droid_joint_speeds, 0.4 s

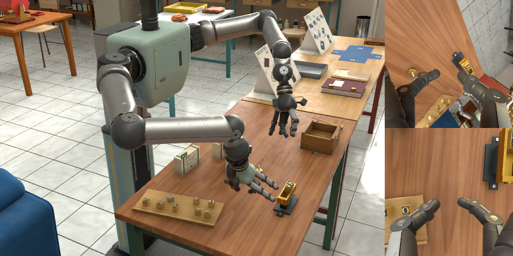R joints 77 47 -86 97 -70 10 129, 522 -157 897, -6 41 -91, 98 18 1, 28, tips 0 -24 145, 23 102 129, 0 22 146, -23 102 129. L joints 102 55 -110 117 -46 -4 -68, 558 153 976, 33 -41 -85, 70 -50 52, 28, tips 0 23 145, 23 -101 131, 0 -22 147, -23 -101 131. Torso joints 749. Base. Camera 1003 -1197 1714, -49 75 -46, 85 53 -3

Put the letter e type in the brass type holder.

[-0.14, 0.61, 0.00, 0.44, -0.01, 0.07, -0.39, 0.78, 0.000, 0.000, 0.000, 0.000, 0.000, 0.000, 0.000, 0.000, 0.000, 0.000, 0.000, 0.000, 0.00, 0.00, 0.00, -0.01, 0.00, 0.00, 0.00, 0.78, 0.000, 0.000, 0.000, 0.000, 0.000, 0.000, 0.000, 0.000, 0.000, 0.000, 0.000, 0.000, 0.000, 0.000, 0.000, 0.000]
